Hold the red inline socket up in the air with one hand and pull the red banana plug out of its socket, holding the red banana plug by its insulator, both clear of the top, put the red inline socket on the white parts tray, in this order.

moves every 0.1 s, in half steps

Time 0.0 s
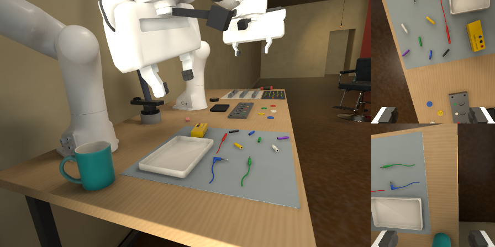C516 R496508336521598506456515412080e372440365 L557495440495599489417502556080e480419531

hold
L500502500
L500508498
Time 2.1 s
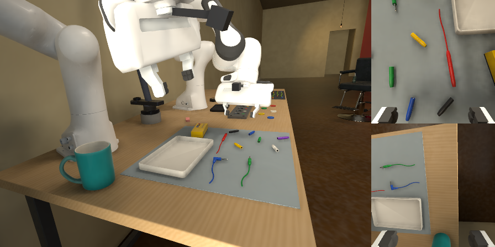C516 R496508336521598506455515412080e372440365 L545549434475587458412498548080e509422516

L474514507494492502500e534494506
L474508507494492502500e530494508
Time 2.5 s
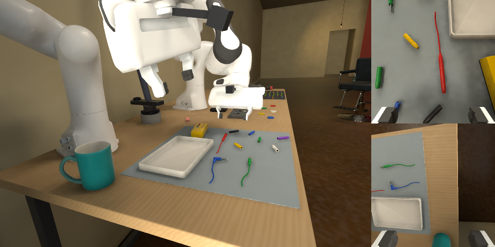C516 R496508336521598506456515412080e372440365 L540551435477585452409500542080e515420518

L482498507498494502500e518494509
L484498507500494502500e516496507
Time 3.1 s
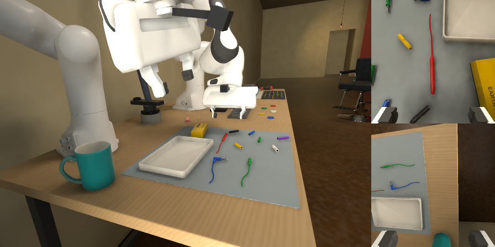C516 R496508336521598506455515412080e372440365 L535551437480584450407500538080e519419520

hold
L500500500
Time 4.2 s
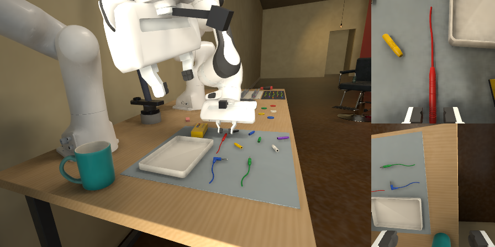C516 R496508336521598506455515412080e372440365 L532564429481584450407500536023e520430508

L498510494
hold
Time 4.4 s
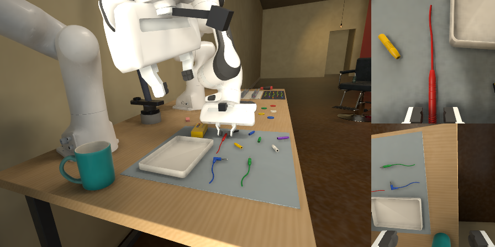C516 R496508336521598506455515412080e372440365 L532565429481584450407500536023e519431507

L500502500
L500500500498498500477
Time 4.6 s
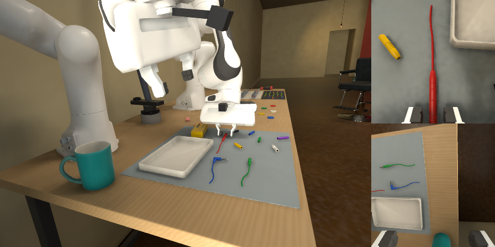C516 R496508336521598506455515412080e372440365 L532565429481584449407500536023e519431507

hold
L500500500500500500500
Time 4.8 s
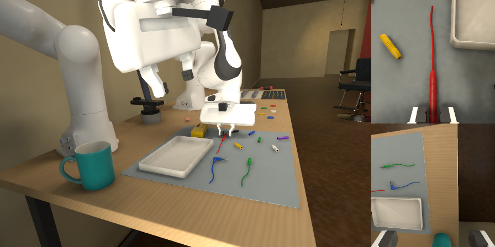C516 R496508336521598506455515412080e372440365 L532565429481584449406500535013e519431507

hold
hold
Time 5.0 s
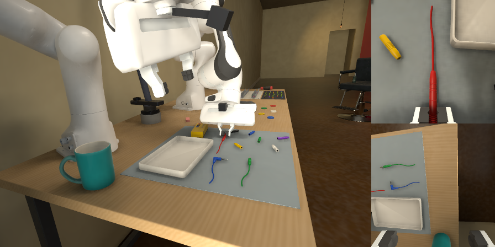C516 R496508336521598506455515412080e372440365 L532565429481584449406500535008e519431507

hold
R511500521506494494492 L504476508500502500500
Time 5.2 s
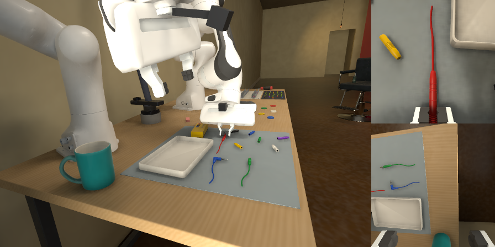C516 R497508336521597507456516412080e372440365 L532565429481584449407500535008e519431507

R524502543515490489485 L507448514498504498500
R533504564519486485500 L515420511492514494500
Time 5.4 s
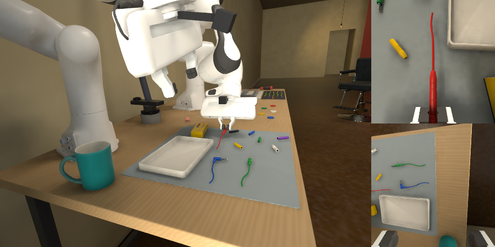C516 R500508342526596514461524411072e371442363 L533557431481583448407502538008e519427511

R540504576523482479479 L518412509489526489500
R546502582525480475500 L520420495481536483500
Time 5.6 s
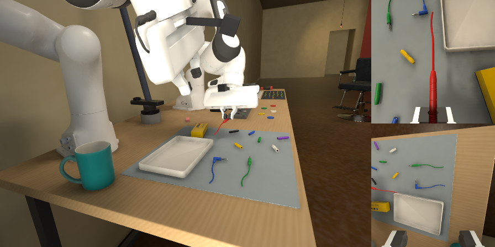C516 R505509351532591525470535411058e371447360 L535547431479581446413509548008e520421518

R546502586525480473492e504566460 L519440481475542479500
R546504588525480473500e508572460 L519456473473544477500
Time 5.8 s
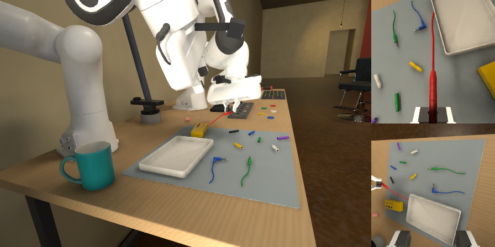C516 R510509361539585536481546413050e372454355 L538542428476577442424523561008e520418521

R546504586525482471492 L520462469471544476500
R548502587524482469500 L520466467469542476500
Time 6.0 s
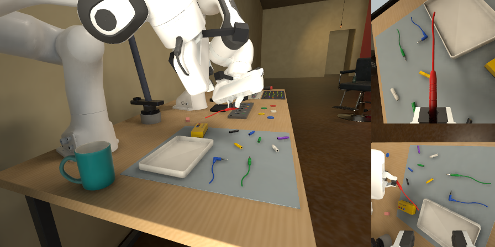C516 R514509368543579544490553416042e373462351 L539539426474574439435533568008e521417523

R548502587522484469493 L518466467469540474500
R548508587522486471500 L518468467469540472500
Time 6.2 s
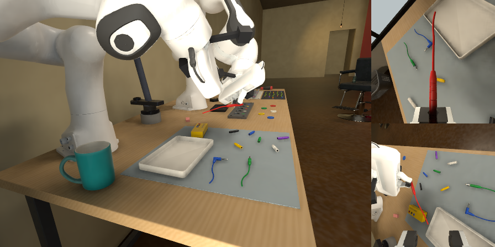C516 R520510380550567556505562421035e376469347 L541534421470568434455551573008e522417523

R548514583517488475500 L518468467467538470500
R546520574513492481500 L518468469467536472500
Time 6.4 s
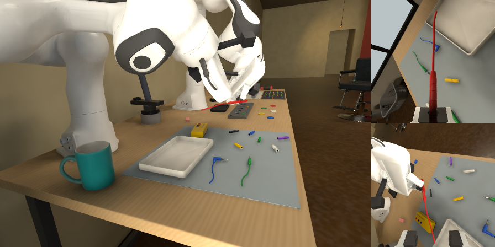C516 R526511389552559562514566426035e382475343 L543531417467563430472564571008e523417523

R543524564509496484500 L515470473469532472500
R537526554507498490500 L515474475473526475500
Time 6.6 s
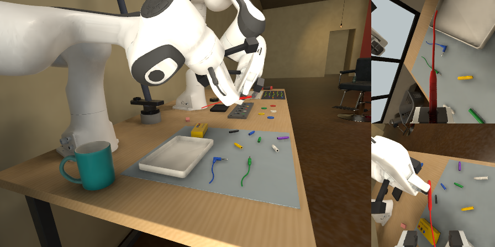C516 R530514396554554564518567428035e389478339 L545527414465559427488574566008e524417523

R532526544504498494497 L511478479477522479500
R526522531 L511482483481518483500
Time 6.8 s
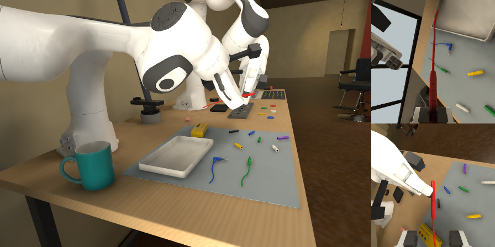C516 R534517400554552566520568429035e395479337 L546525412464555425500580560008e525418523

R521518523 L509486486487512487500
R511510515 L504492494492506494500
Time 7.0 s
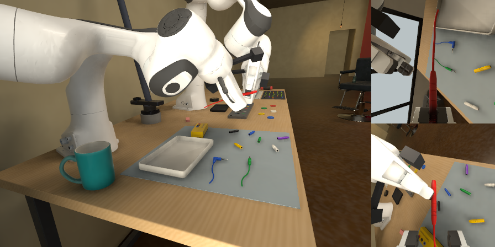C516 R535518402554552566520568429032e400478336 L547524411463554424504582557008e526418523

R504504504
hold
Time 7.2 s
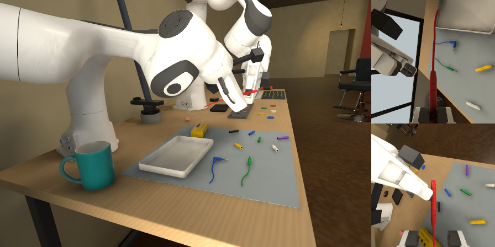C516 R536519403555552565520568429032e401478336 L547524411463553424505583555008e526418523

hold
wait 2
R508506508500500500491
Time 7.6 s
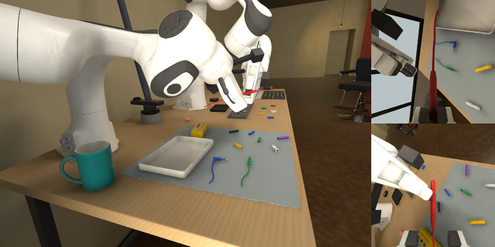C516 R536519403555552565520568429032e401478336 L547524411463553424505583556008e526418523

R515514519
R519520525
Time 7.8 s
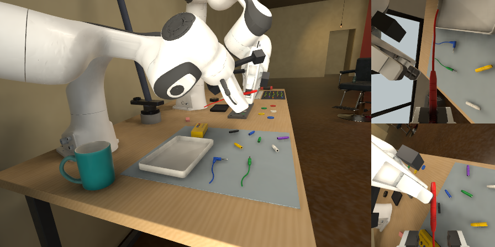C516 R537520404555552565520568429032e404478335 L547524411463553424505583556008e526418523

R521520525 L500500500
R519518521
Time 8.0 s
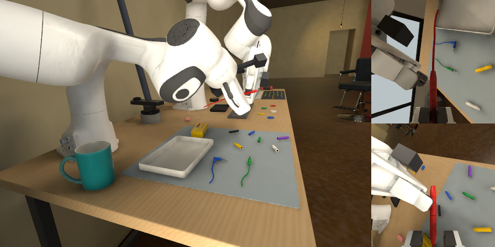C516 R540523408555552565520568429023e409477334 L547524411463553424505583556008e526418523

R513512517
R507508510
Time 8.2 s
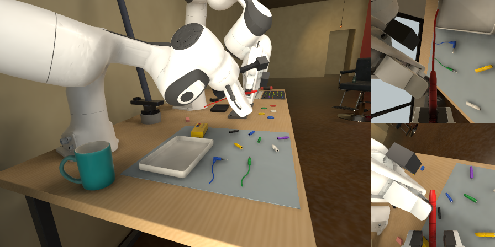C516 R541524409555552565520568429023e413477334 L547524411463553424505583556008e526418523

R506504504
hold
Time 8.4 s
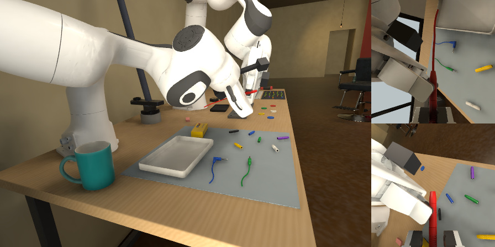C516 R542525410555552565520568429023e414477334 L547524411463553424505583556008e526418523

R500500502
R500500500500500500477
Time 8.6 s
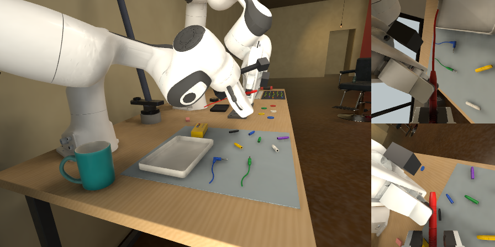C516 R542525410555552565520568429023e414477334 L547524411463553424505583556008e526418523

R500500500
hold
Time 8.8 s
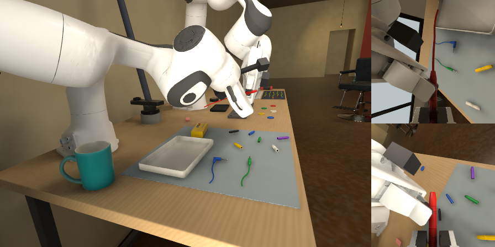C516 R542525410555552565520568429008e414477334 L547524411463553424505583556008e526418523

hold
hold
hold
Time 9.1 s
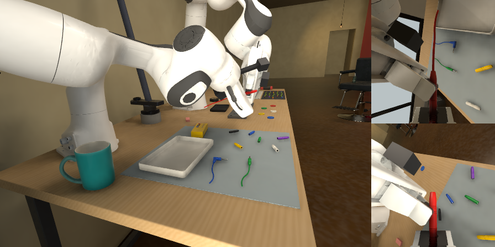C516 R542525410555552565520568429008e414477334 L547524411463553424505583556008e526418523

R496500500
R492502500
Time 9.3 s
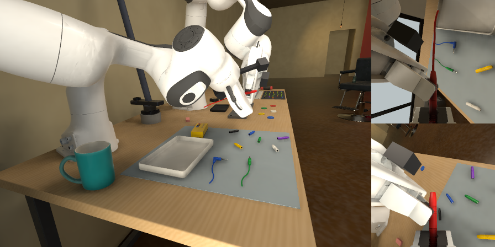C516 R542525410555552565520568429008e414477334 L547524411462553424505583556008e526418523

R488502499
R482502497
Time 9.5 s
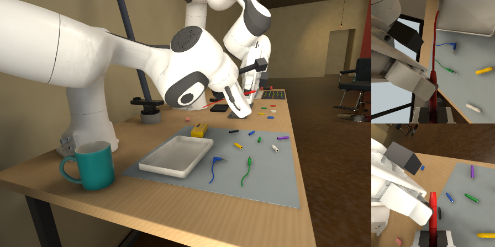C516 R541525410555552565520568429008e413476334 L546524411462553424506583556008e525418523

R474504497
R468506496
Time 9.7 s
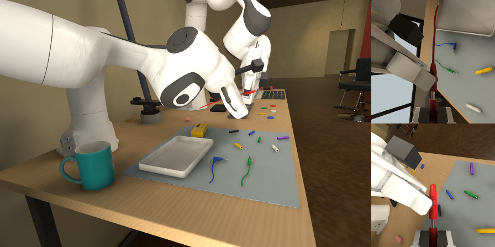C516 R538525409555552565520568429008e410476334 L546524411463553424505583556008e525418523

R470504496
R474504497
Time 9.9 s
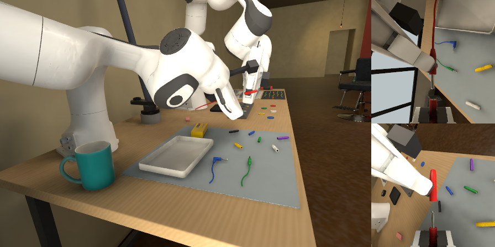C516 R535526409555552565520568429008e407476335 L547524411463553424505583556008e526418523

hold
R496500500
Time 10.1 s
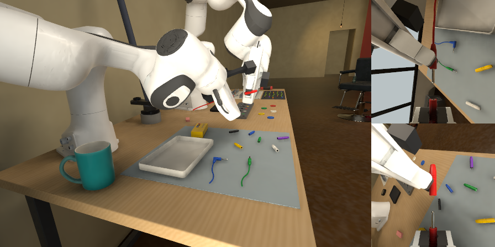C516 R533526409555552565520568429008e405477335 L547524411463553424505583556008e526418523

hold
R500500500
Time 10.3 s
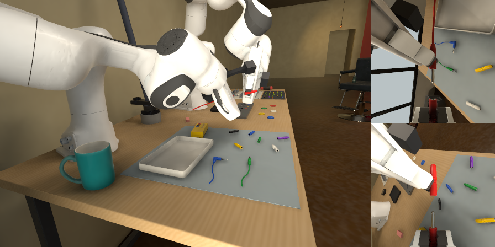C516 R533526409555552565520568429008e404477335 L547524411463553424505583556008e526418523

R498502496498502500500 L498502500
R489508475492506504500 L482508495508496506500
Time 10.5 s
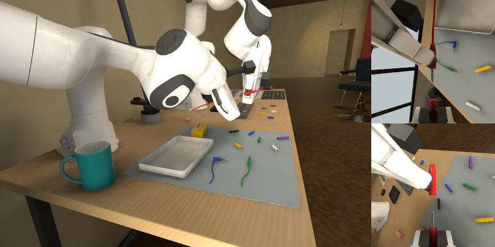C516 R533526408555553564519567428008e405476335 L547524411463554424504583556008e526418523

R480516453486510509500 L464516492517490515500
R472522430481514515500 L447522487525486519500
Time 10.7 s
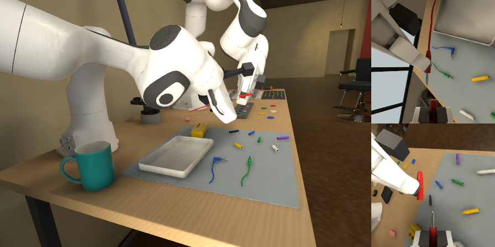C516 R530529402556560558513563423008e402470336 L542526410462557427496578563008e525418522

R466526416475518517500e463428526 L439528487529482522500
R461530408473520517500e470418533 L427530484533480524500
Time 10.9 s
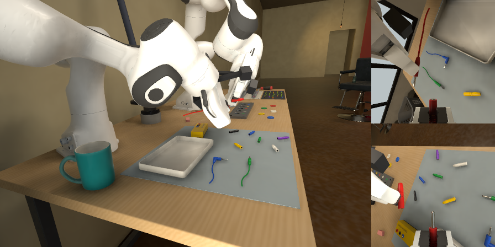C516 R526532392556569547502555417008e398463339 L535529408462562432484568571008e523420520

R461530408471522515500e482412537 L425532484535478524500
R461528406471524515500e494414540 L425532484535476522500
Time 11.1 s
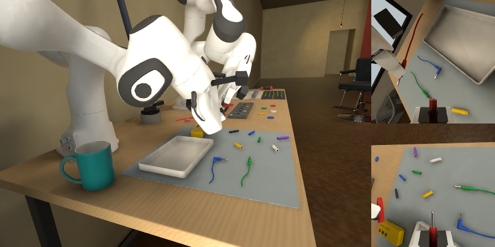C516 R522535381555576534492546411008e396453343 L526533406461568438472556578008e520421517

R461528404471526515500 L425532484535474522500
R461530404471526513500 L425532484535474522500
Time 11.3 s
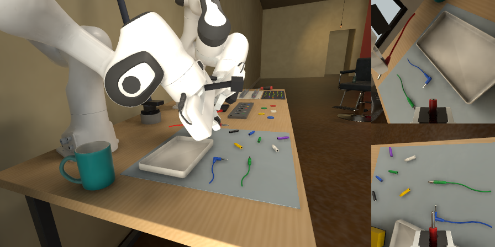C516 R518537373554581524483538409008e396443348 L520535405461572442462545581008e517423514

R461530404472524509500 L423534484533474520500e461522474
R459530402472524509500e485486515 L425534484533472518500
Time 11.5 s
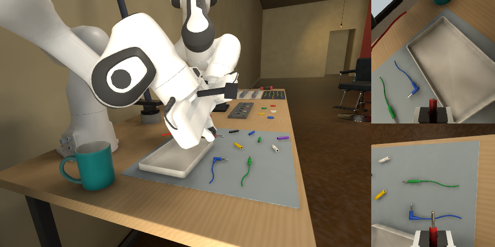C516 R514540363553584509473527408008e397438351 L512539403461576448451530582008e513426511

R459530404472526507500 L427540486533472516500
R462536412472526505500 L439550487529474514500
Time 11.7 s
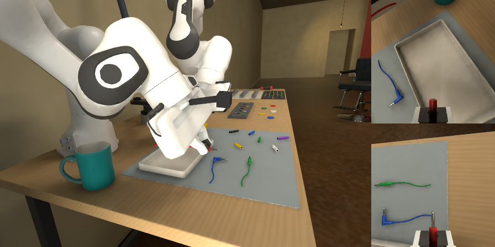C516 R508545349551586491461513409008e393439351 L502545401461581456438513578008e509429508

R466546418474522505500 L448558489523480511500
R475558439480516503500 L466560492516486509500
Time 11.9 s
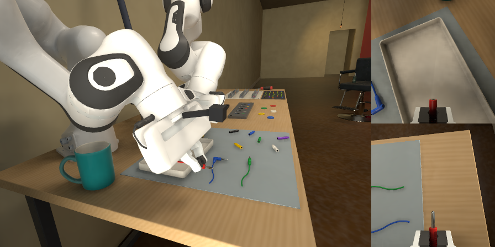C516 R505549343549585481455506411008e390443350 L498550400462583460434506575008e505434505

R482564459488512501500 L478558497508490504500
R489560477492508500500 L488552499504494502500
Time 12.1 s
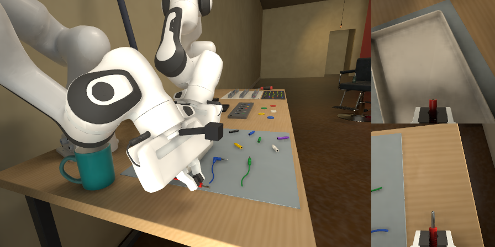C516 R503556338547584475451501413008e388450347 L495556400462584461431502572008e504438502

R494552492 L494542500502498502500
R498540498 L502530498
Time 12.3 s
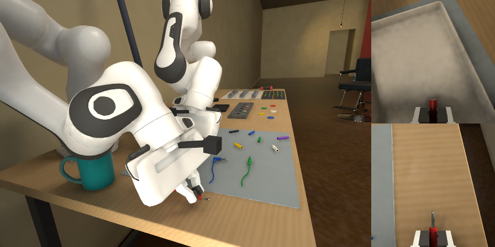C516 R502563336547584473450500414008e387456345 L494562400461584462430500571008e504441500

R500526500 L500520500
R498502502502500500500 L500498500
